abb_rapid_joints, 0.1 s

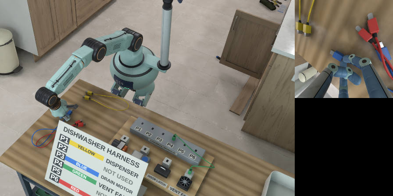R joints 4 51 43 0 100 -1, 547 -43 17, -42 3 -91, 91 -6 -42, 12, tips 0 28 102, 7 2 143, -7 2 143. Torso joints 152. Base. Camera 1374 736 1333, -64 -26 -72, -46 88 9
MoveAbsJ [4.3,50.7,43.3,0.5,99.6,-0.7], vmax, fine, tool0;
g_MoveTo 12.1;
Set_thumb [0.0,28.3,101.6];
Set_index [6.6,1.5,142.7];
Set_middle [-6.7,2.1,142.7];
Set_torso [151.6];
Set_base [0.0,0.0,0.0];

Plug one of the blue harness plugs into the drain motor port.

MoveAbsJ [4.3,49.5,43.4,0.5,100.2,-0.7], vmax, fine, tool0;
g_MoveTo 0.0;
Set_thumb [0.0,28.2,101.9];
Set_index [-3.4,0.2,136.9];
Set_middle [2.4,2.4,138.3];
Set_base [0.0,0.2,0.0];
